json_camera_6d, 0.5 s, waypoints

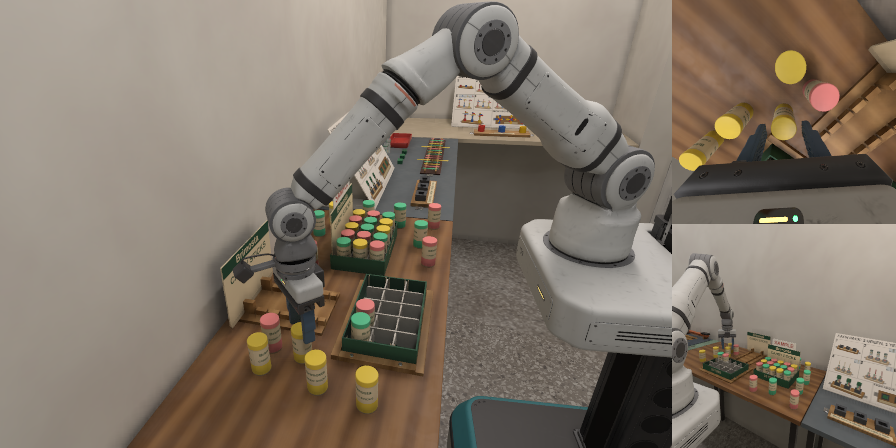R -62 185 730, 4 89 45, -49 -38 79, 50. Base. Camera 569, -4 -89 -45
{"arm": {"position": [-0.062, 0.185, 0.730], "rotation": [-0.873, 0.253, -0.416, -0.485, -0.377, 0.789], "gripper": 0.050}, "base": [0.000, 0.000, 0.000]}

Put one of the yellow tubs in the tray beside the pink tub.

{"arm": {"position": [-0.062, 0.200, 0.738], "rotation": [-0.869, 0.250, -0.426, -0.493, -0.380, 0.783], "gripper": 0.050}, "base": [0.000, 0.000, 0.000]}
